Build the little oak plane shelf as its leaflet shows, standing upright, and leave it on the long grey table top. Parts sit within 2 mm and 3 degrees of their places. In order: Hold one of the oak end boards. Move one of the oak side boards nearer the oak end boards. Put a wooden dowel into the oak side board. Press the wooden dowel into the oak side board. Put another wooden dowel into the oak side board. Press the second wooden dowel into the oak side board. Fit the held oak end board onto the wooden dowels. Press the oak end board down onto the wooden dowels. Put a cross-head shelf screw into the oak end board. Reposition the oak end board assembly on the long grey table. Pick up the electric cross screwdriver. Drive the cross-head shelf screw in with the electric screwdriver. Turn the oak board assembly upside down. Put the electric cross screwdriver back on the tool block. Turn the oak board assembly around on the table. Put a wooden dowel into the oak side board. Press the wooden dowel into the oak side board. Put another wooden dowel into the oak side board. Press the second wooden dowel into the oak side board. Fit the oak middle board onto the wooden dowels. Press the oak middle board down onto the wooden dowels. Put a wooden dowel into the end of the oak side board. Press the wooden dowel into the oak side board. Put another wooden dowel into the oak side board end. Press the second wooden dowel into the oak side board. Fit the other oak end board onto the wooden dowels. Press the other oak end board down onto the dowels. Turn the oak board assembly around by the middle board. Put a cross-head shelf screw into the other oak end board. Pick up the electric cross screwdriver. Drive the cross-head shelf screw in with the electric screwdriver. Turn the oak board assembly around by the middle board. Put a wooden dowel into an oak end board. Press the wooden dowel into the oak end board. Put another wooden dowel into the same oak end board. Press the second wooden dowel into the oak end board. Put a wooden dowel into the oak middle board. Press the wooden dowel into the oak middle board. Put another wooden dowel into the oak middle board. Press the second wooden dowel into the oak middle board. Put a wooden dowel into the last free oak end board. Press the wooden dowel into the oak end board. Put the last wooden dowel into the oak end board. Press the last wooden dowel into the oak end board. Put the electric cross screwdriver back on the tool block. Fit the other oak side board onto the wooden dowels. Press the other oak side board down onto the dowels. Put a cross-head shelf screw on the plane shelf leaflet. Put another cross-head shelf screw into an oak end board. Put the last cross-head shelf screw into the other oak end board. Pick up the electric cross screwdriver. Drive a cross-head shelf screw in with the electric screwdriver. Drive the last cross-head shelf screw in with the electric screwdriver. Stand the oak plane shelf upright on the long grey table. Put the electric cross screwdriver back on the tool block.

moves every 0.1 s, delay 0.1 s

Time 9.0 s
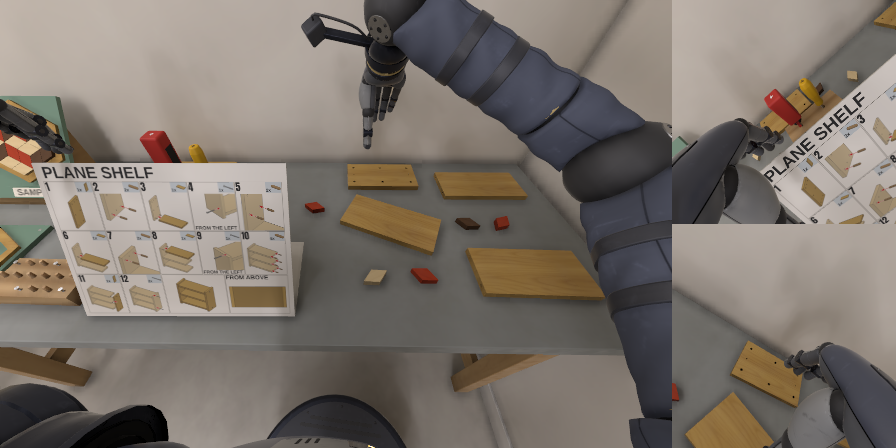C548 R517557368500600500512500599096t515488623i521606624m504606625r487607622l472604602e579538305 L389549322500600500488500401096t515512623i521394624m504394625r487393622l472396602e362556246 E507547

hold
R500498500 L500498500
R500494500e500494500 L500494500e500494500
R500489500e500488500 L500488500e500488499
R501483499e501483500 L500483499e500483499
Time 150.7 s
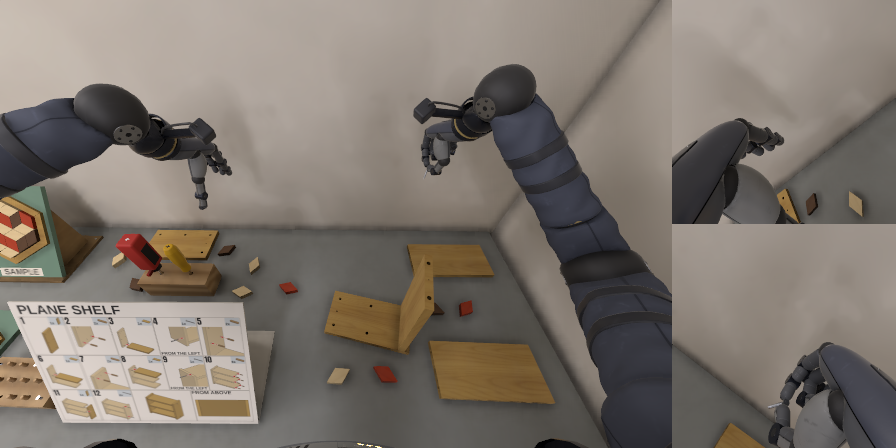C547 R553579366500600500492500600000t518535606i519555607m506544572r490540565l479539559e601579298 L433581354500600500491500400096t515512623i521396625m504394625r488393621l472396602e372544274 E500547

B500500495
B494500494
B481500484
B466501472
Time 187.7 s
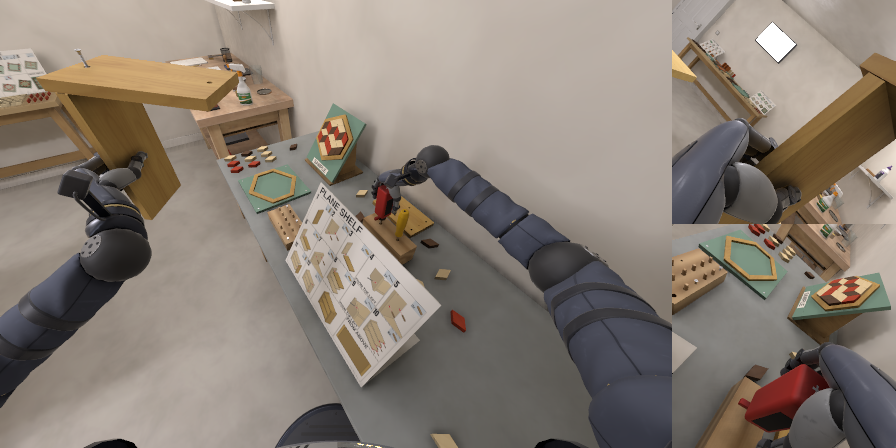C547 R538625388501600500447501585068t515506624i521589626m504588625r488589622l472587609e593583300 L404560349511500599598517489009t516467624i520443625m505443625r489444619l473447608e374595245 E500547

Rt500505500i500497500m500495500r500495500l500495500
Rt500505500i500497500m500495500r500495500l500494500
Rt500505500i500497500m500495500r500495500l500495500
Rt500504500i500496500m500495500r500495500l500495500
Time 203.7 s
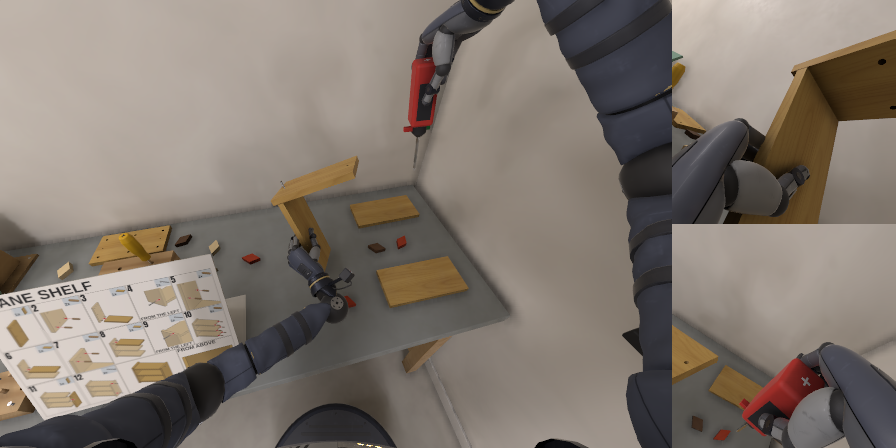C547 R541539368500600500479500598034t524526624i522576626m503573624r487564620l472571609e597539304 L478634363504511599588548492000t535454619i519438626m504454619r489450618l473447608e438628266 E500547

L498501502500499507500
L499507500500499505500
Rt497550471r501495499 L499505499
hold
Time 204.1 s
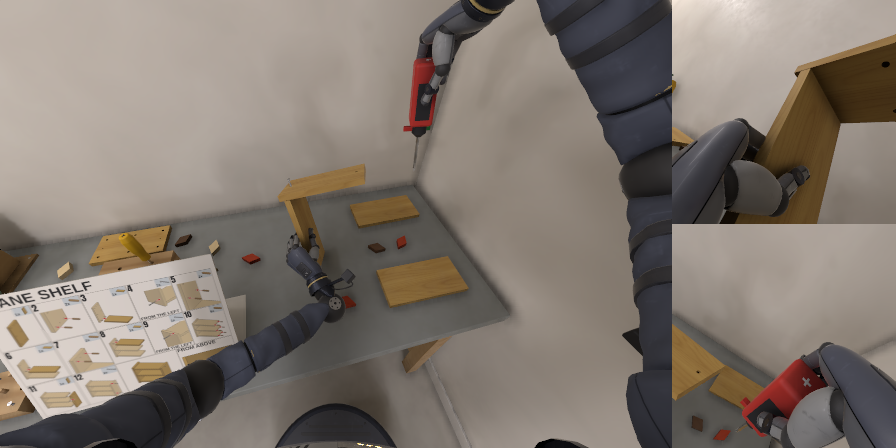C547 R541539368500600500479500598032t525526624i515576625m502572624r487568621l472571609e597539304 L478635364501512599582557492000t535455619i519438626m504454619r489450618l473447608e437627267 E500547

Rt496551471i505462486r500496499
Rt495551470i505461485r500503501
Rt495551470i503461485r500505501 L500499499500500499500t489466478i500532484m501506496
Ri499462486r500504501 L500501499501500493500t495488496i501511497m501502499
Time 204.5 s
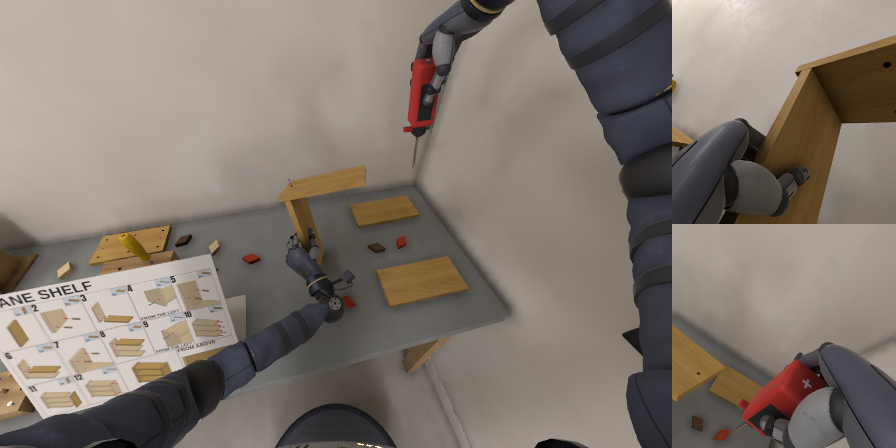C547 R541539368500600500479500598034t518526624i521576626m504575624r488567621l472571609e597539304 L477636364501512599582556492000t535455619i519438626m504453619r489450618l473447608e437627267 E500547

Rt504551471i498463486m501480493r500495498 L501502498502500486500t500501500i500499500m500499500r500499500l500499500
Rt510550472i496465487m500477492r500492498 L502502496503501484500t499501500i500498500m499498500r500498500l500498500
L502502494502501484500t499501499i499496500m499497500r500496500l500496500e503502497
Rt517550472i492468488r500503501 L503501493502501484500
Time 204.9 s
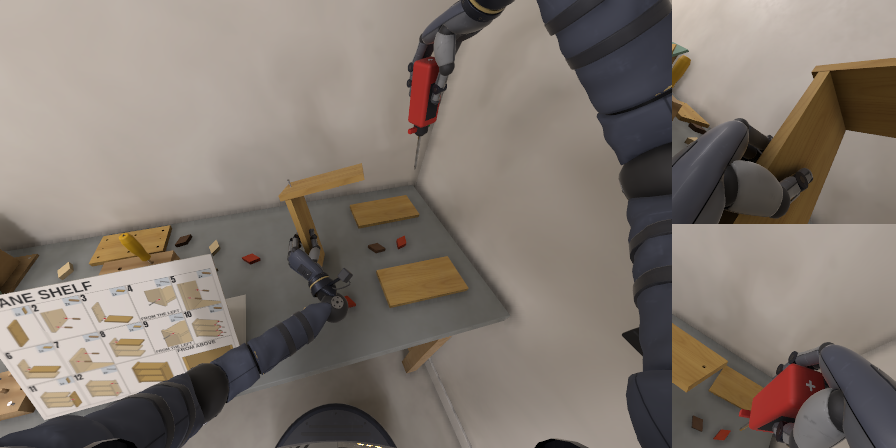C547 R541539368500600500479500598032t505527623i533570625m508578625r488563620l472571609e597539304 L478636364504509600591540493001t536459620i519435626m503450620r488449618l473445608e439628266 E500547

Rt521551470i485475489m496475491r500506502 L503501493502501484500t498501500i500499500m500499500r500497501l500497500
Rt523551470i488473488 L503501494502501484500t497501500
Rt521551470i494466486m499476491r501502500 L503501493501501484500i501503500
L504501493502501485500t498499499i500504500m501503498
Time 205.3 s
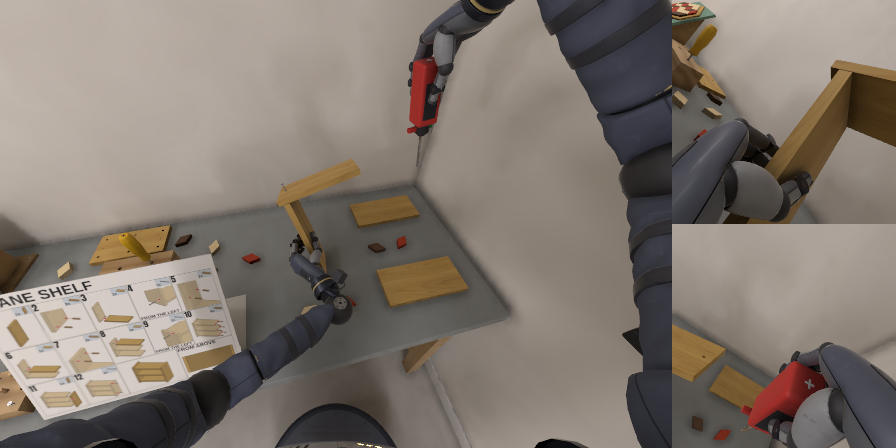C547 R541539368500600500479500598035t514526624i525576626m503576625r487566621l472571609e597539304 L479637361507505600598517493007t535462621i519434626m502445622r488445619l474442608e441629263 E500547

Rt509551470i496461485m501480493 L504502493502501485500t482501503i502505499m502496503r499498503l499500501
L504501494501501487500t483493500i501507498m502498502
Rt499550471m502484494r500501501 L504501494501501491500t489484496i501509497m502501501e501501497
Rt498551470i497461485r500495499 L503502494t501486495i500506498e500500499
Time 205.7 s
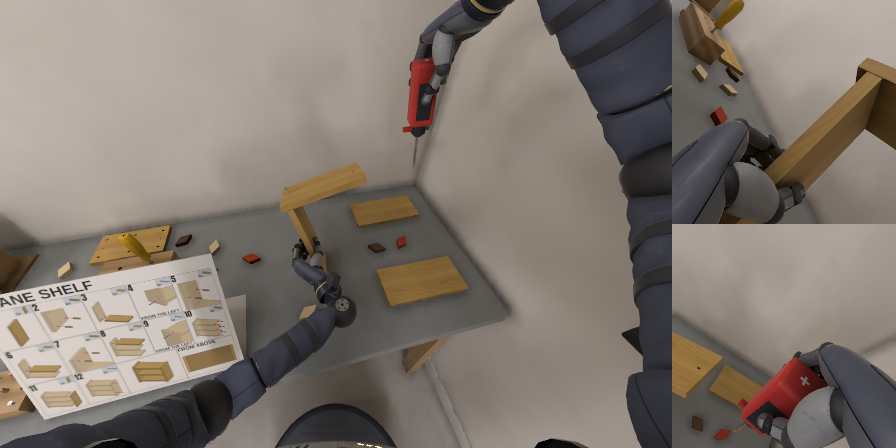C547 R541539368500600500479500598034t524526624i524576626m504573624r488567621l472571609e597539304 L481637358509501600600496491012t521465624i520437626m504441625r487443622l473442609e443631260 E500547

L502503495500500499500t501491497i500504499m500503499e501501498
Rr500503501 L503502495t499495498i500502499e502501498
L504502494t497497499i500501499m500503498r500502499
L503502495t497498500m500502499
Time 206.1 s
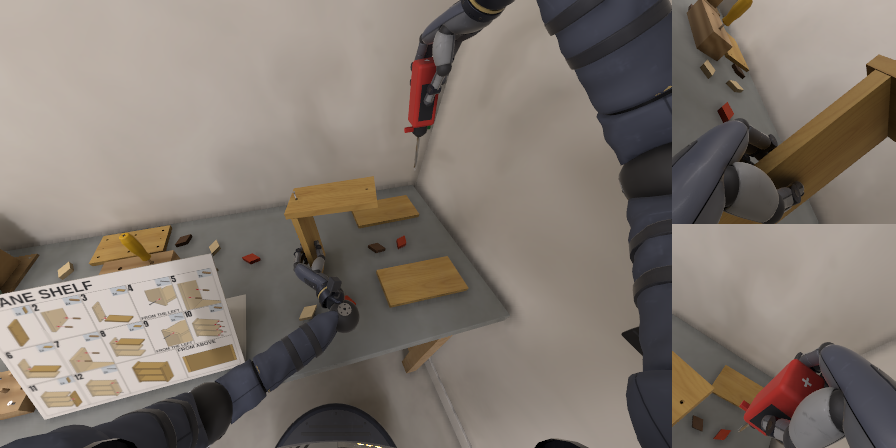C547 R541539368500600500479500598034t519526624i521577626m504575624r488565621l472571609e597539304 L482638356509500600599494491011t521465623i521437625m504440625r487442623l473442609e443631259 E500547

L502503496t499495499m500504498
Rt503550471m501481493r500501500 L501501497t503488496i500506498m500504498r500501500
Lt505483494i500507498m500505498r500502499l499501500
L499499500t505483495m500503499
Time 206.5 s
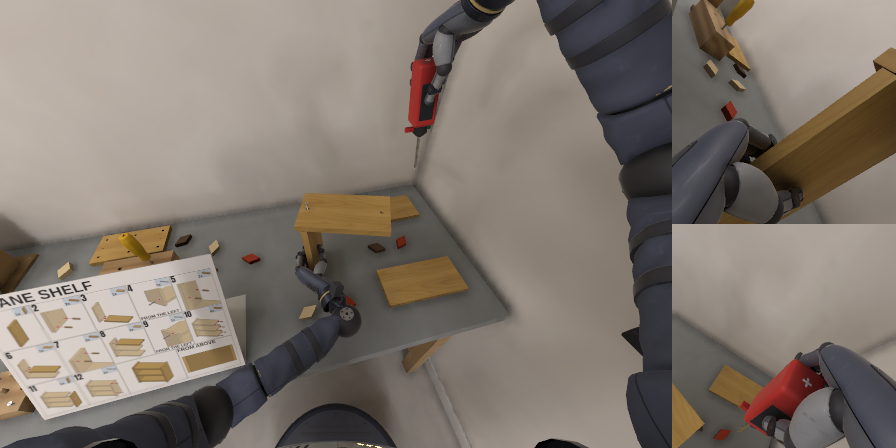C547 R541539368500600500479500598034t518526624i521576626m504575624r488566621l472571609e597539304 L483639354509501600599494491012t518468624i521440624m504441624r487441623l472441610e443631258 E500547

Rr500499500 Lt505484495i500503500m500504499
Lt504485495l499501500
Lt503487496i500503500m500504499r501502499
Rr500502500 L500499501t501491497i500501499m500503499l499500500
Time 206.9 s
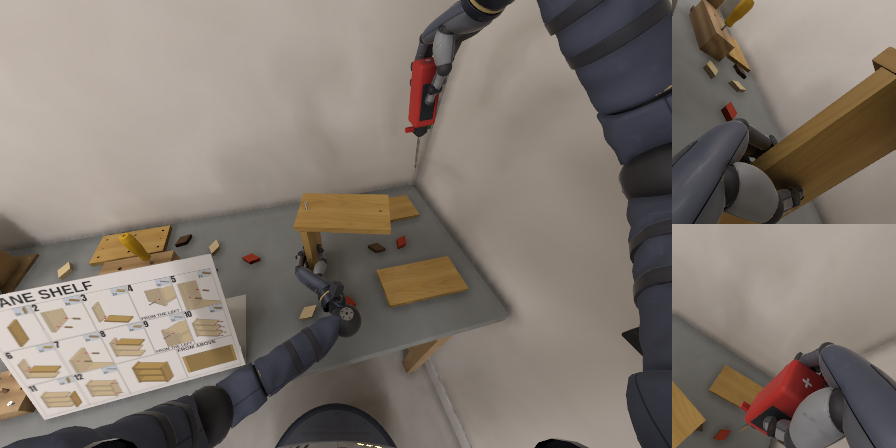C547 R541539368500600500479500598035t517526624i521576626m504575624r487565621l472571609e597539304 L483639354509501600599495491011t519467624i521440625m503440625r486440622l471441610e443631258 E500547

Lt500493498i499500500m500502499
Rt503550471r501500500 L500499501t499495498i500499500m501501499r500501500
Rr501496499 Lt499496499m501501500l500501499
hold
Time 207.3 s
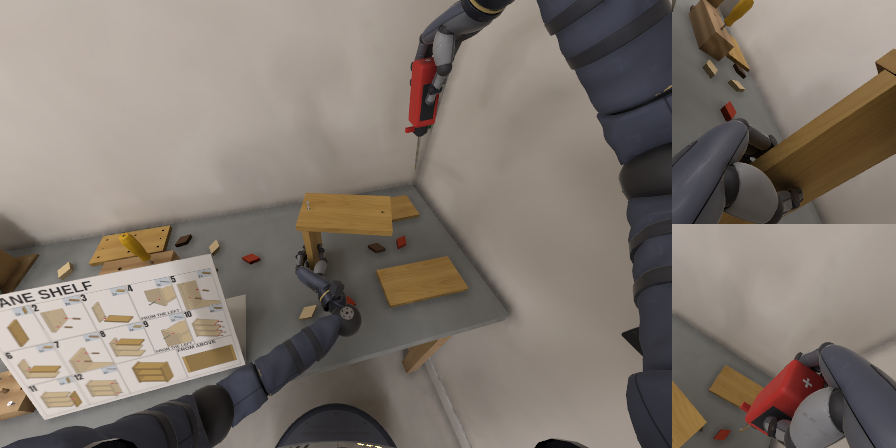C547 R541539368500600500479500598035t516526624i521576626m504576624r488566621l472571609e597539304 L484639354509500600599495491013t517468624i521439625m504440625r487440623l470440610e443631258 E500547

Lt502491498i500502500m500502500r500502499
Ri499462486r500499500 Lt504487496i500503499m500502499l500501500
Lt511472488i499510496m500506497r501503499
Lt513455473i499519491m500512494r501506498l499503500
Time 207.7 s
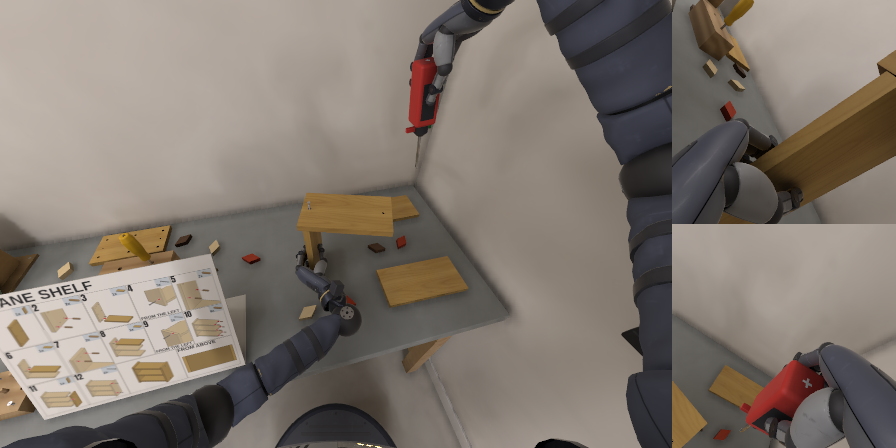C547 R541539368500600500479500598035t514526624i523576626m504576624r488565621l472571609e597539304 L484639354509500600599494491012t518468624i521441624m504440625r487440622l470440610e443631258 E500547

Rt508550471m501479493r500501500 Lt512446459i499527486m501517491r501508497
hold
Rt512550472m500478493 Li499529485m501518491r501508497
Lt508451461i499532483m500519489l503501500
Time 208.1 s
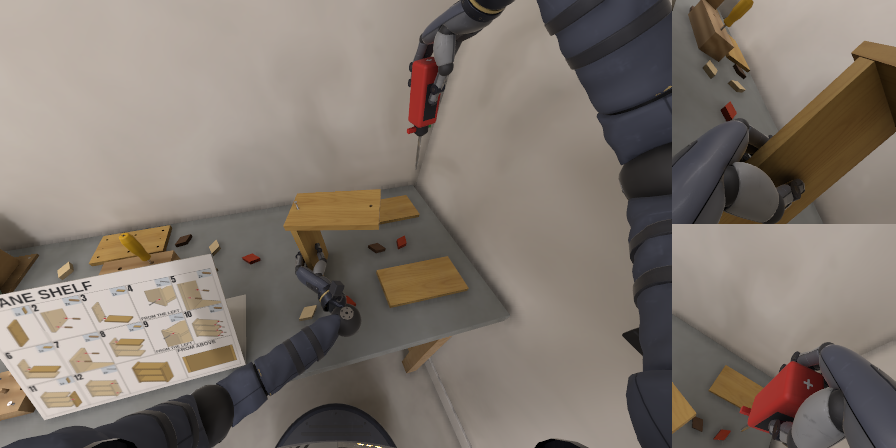C547 R541539368500600500479500598035t510526623i525575626m506578625r488566621l472571609e597539304 L483639354509501600599495491007t525461622i520438625m505441625r487444621l470442609e443631258 E500547

Rt513550471r500499500 Lt504455465i500535482m501516491r501506498
Lt497461471i500536480m501510495
Lt485468477i501532484m500503501l501504499
Rt511551470r500502501 L500497500501500503500t483472480r500502500
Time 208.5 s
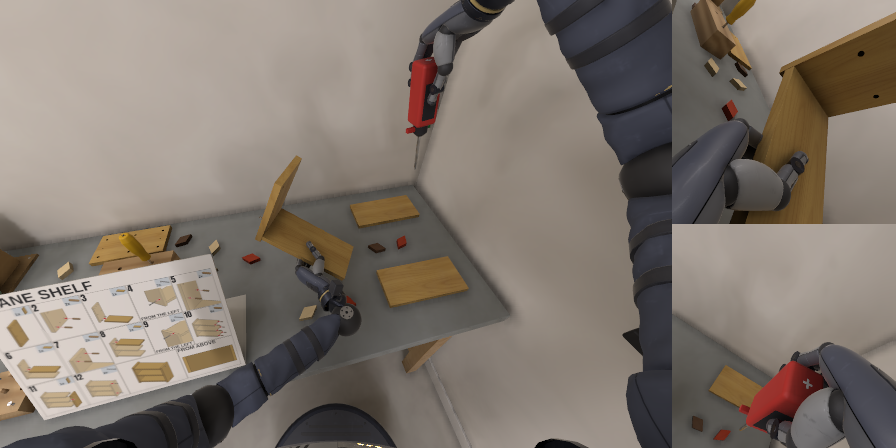C547 R541539368500600500479500598035t513526624i525575626m506577625r488565621l472571609e597539304 L484639354509501600599493491000t543444612i518440624m505457617r488451619l473443610e444631257 E500547

L499496502500500507500
Rt512551470i495463485r500503501 L497496503500499510500t484471479i502533483m500503499l500502499
L496496504500499511500t484471478i502534483r500502500
L496495505499500512500
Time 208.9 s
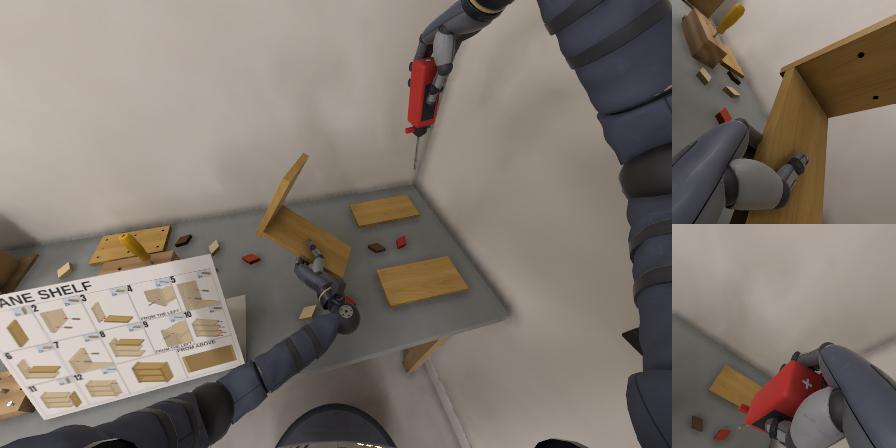C547 R541539368500600500479500598035t516526624i524575626m506576625r488568622l472571609e597539304 L483639356508502600600503492000t542444613i517439625m505457619r488452619l473448608e443631259 E500547

Rm499480493r500498499 L496495505499500513500
L497495505499499513500t484470478r500502499
L497495505499499512500
L497495505500500512500e494497509
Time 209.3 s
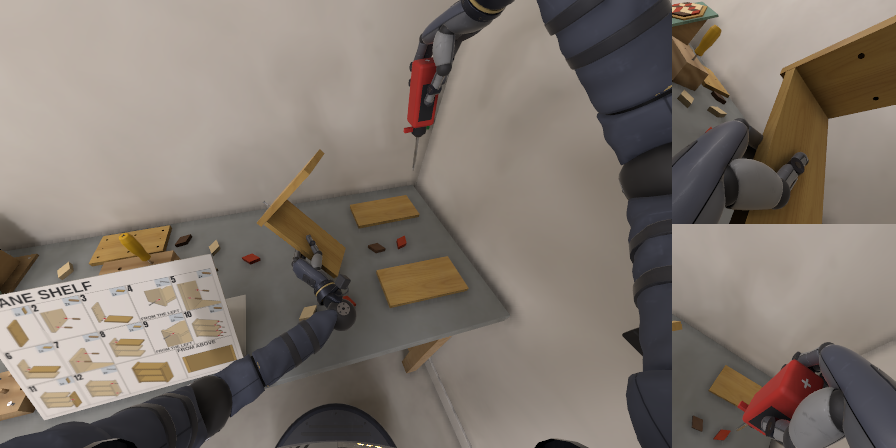C547 R541539368500600500479500598035t519525624i523575626m505575624r488567621l472571609e597539304 L481637358506506600598521492000t542444613i517440625m505458619r488455618l473448608e442630261 E500547

L496496504500500512500e493497509
L496496504499499512500t484469476m500503498r500501500
L496495505499499512500
Rt504552470m500482494r500499500 L497495505500500512500
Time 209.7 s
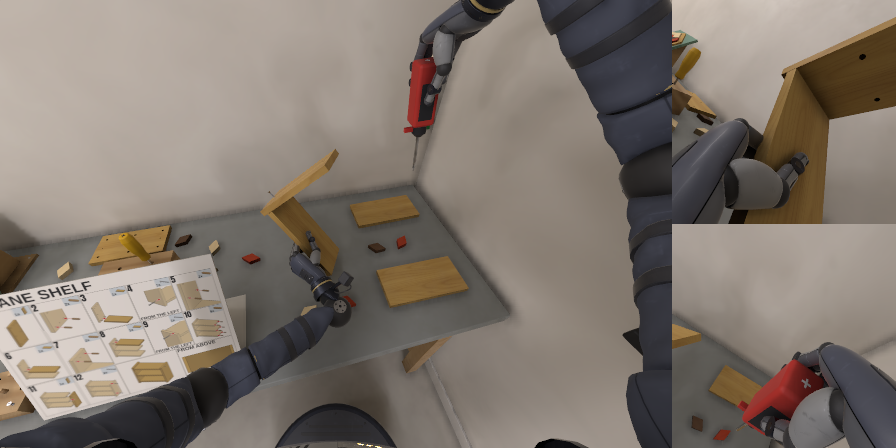C547 R541539368500600500479500598035t520525624i523575626m505574624r488566621l472571609e597539304 L479636361504509599592538493000t542444614i517440625m505457619r488456618l473448608e440629264 E500547

L497496504500500512500i502534483r500499501
L497494504500499512500
Rr500503501 L496494505500499511500r500498501
L496498504500500509500
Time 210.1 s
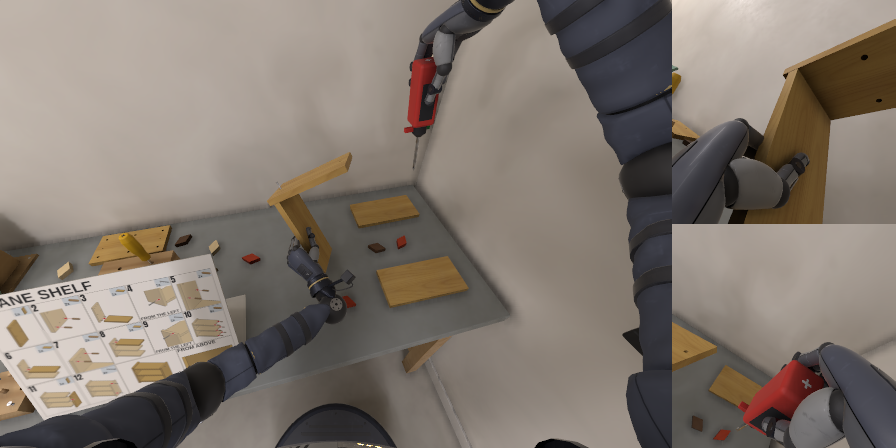C547 R541539368500600500479500598035t518525624i523575626m505575625r488566621l472571609e597539304 L478635363501511599584554493000t542445614i518440625m505458619r488455619l473448608e438628266 E500547

L497505502500500507500t484468475i501534482r500501500
Rr500499499 L499507501500500505500r501503499
hold
Rr500497499 Lr500498501
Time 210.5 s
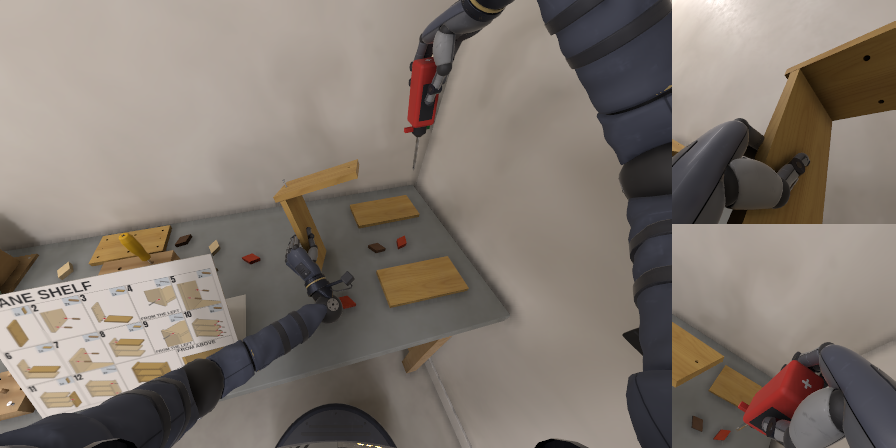C547 R541539368500600500479500598035t518525624i523575626m505575625r488567621l472571609e597539304 L477637365500513599578563492000t543445614i518440625m505458619r489456619l473448608e437627267 E500547

Rr500495499 Lr499498501
hold
Rr500504501
Lr500499501
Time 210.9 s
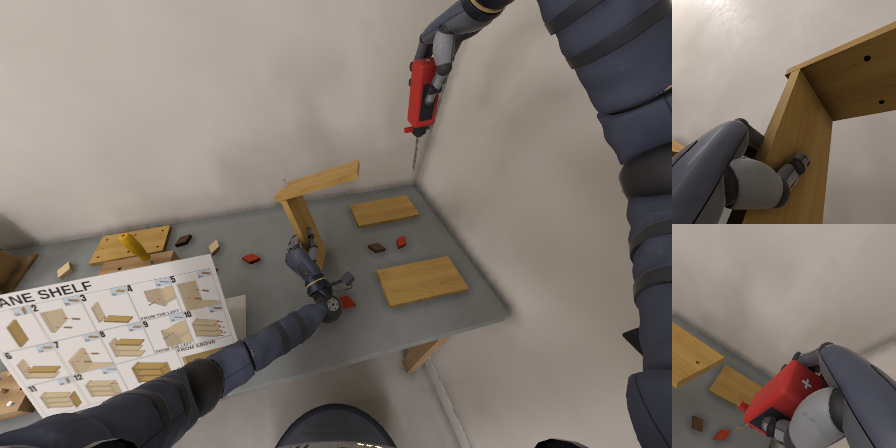C547 R541539368500600500479500598035t518525624i523575626m505575625r488563620l472571609e597539304 L477637365500513599578563492000t543445614i518440625m505458619r488455619l473448608e437627267 E500547

L500498498501500499500
Rt505552470r500497499 Lr500498501
Ri497462485r500493498 L500498498
hold
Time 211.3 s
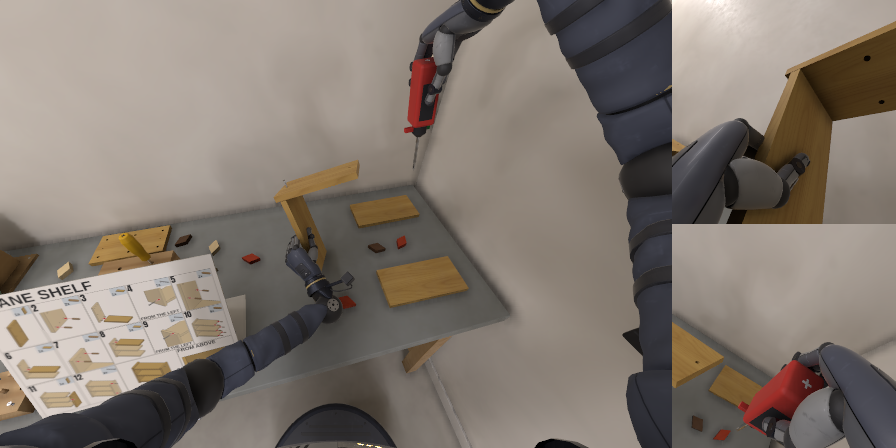C547 R541539368500600500479500598035t518525624i523575626m505575625r488566621l472571609e597539304 L477637365500513599578562492000t543445614i518440625m505458619r488453620l473448608e437627267 E500547

Rr500503501 Lr500501499
Rm502481493r500507502 L500500499500500499500t488472481i502526488m500503499
L500502499501500494500t495491496i501509497m500501500r500501500
L501502499502500489500t500501500i500499500m500499500r500498501l500499500e505500502
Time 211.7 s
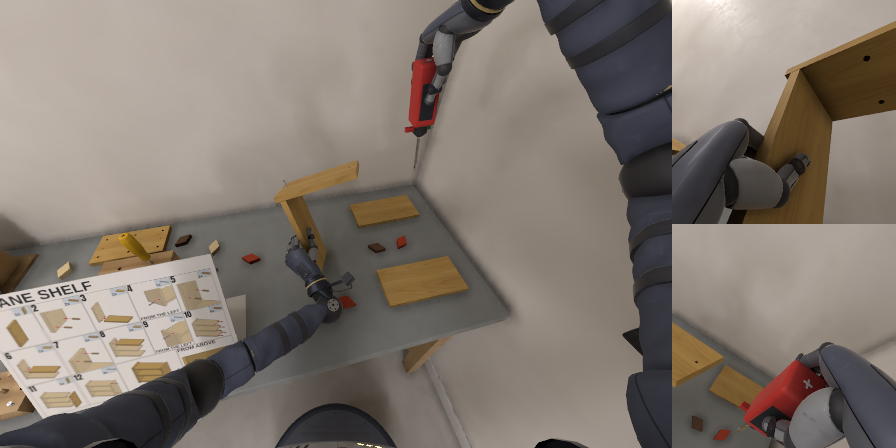C547 R541539368500600500479500598034t518526624i519576625m504575625r487565621l472571609e597539304 L477638365500513599579561492000t543445614i518441625m506458619r488454620l473448608e437627267 E500547

Rt504551471i501463486m501482494r500501500 L503500497502500488500t499502500i500497500m500497500r500497501l500498500
Rr501494498 L504499495502501488500t498502500i500496500m501495501r500495500l500496500
L504500494502501487500i500496500m501495501r500495500l499496500
Rt507552470i493463485m499480493r500498500 L504500494502501487500t499501500r500497500
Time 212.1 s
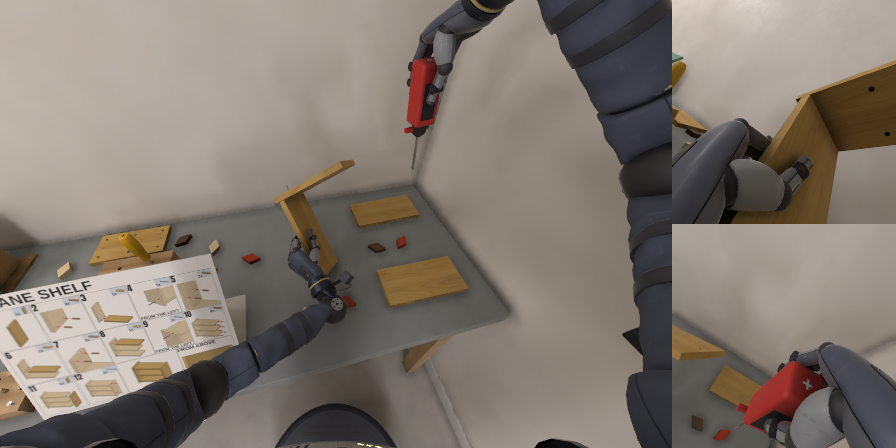C547 R541539368500600500479500598035t513526624i528574626m507577625r488565620l472571609e597539304 L478638364503510599589546493000t543449615i518436626m506454619r488450620l473445608e439628267 E500547

Rt511551471r499506502 L506500494502501488500t499501500m500499500
L505500494501501488500t497503502i500501500m500497501r500498500l500497500
Rt513551470m499478492r500503501 L504501494501500488500t492510506i501503500m499492503r500492501l500495501
Rt512551471i498463486m500479493r501496499 L504501494502500488500t486513508i502504500m499490505r500492501l500495501
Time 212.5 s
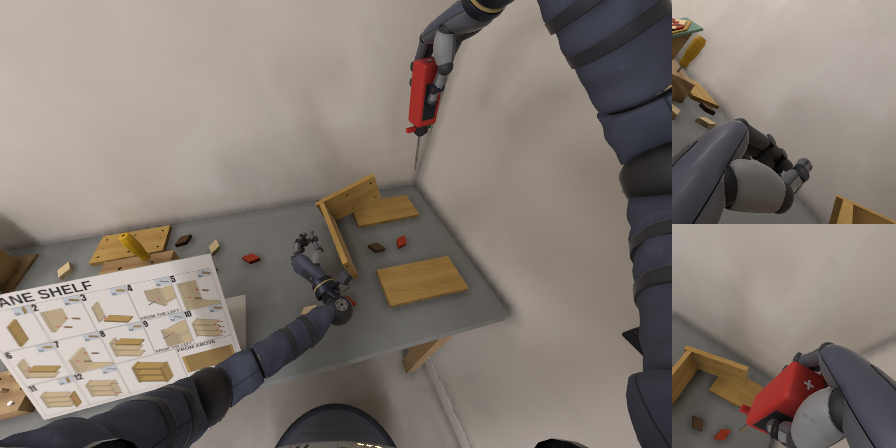C547 R541539368500600500479500598035t513526624i521575626m505576625r487568622l472571609e597539304 L480638362506507600596528492000t541451616i519435626m506452620r488447621l472442608e441629264 E500547

L504501494502501488500t481512506m498491504r499494501l500496501
Rt509552470i497463485r500501500 L504501494502501487500t485508504m499494503e502501497
L504501494501501487500t488505502r500499500
Ri494462484m499481493r499504501 L504500495501501488500t493503501m500498501r500499500
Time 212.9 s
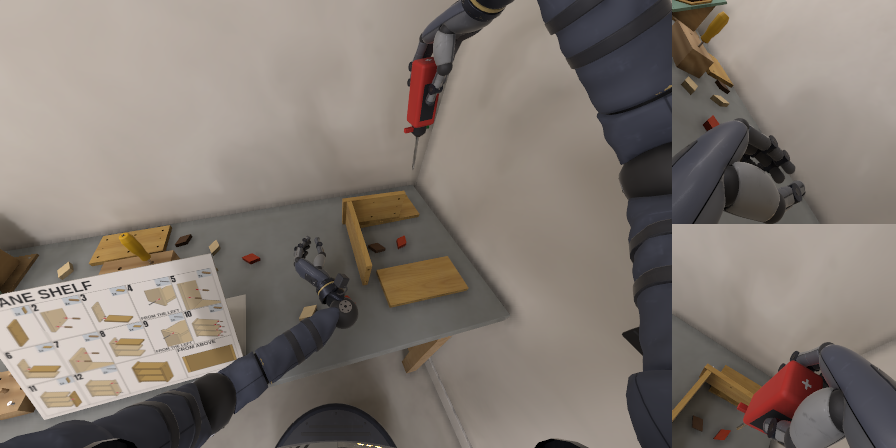C547 R541539368500600500479500598035t516525624i526575626m506576625r488566621l472571609e597539304 L482638359508502600599509492010t521465624i521439626m504441625r487439622l473437609e443630262 E500547

Rr500499500 L504501494501500491500
Ri496462485r500497499 L504501494501500494500m500499500
L505502495501500496500
Ri499462485r500502500 L505502495t499500500
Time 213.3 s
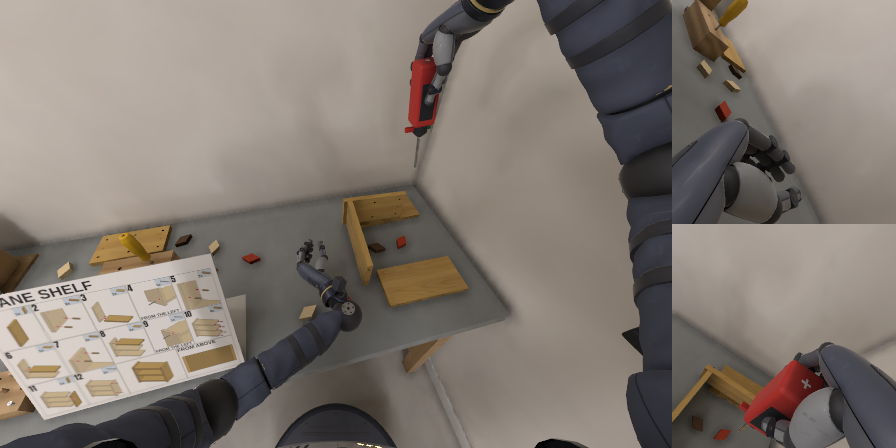C547 R541539368500600500479500598035t519525624i521575626m505575624r487566621l472571609e597539304 L484639357509500600600496491013t516467625i521439626m504439626r487438622l473437609e445630260 E500547

L504502494
Rt505552470i499463485m501482494r500501500 L503502495
Rr501495499 L502501497
Ri500463486r501493498
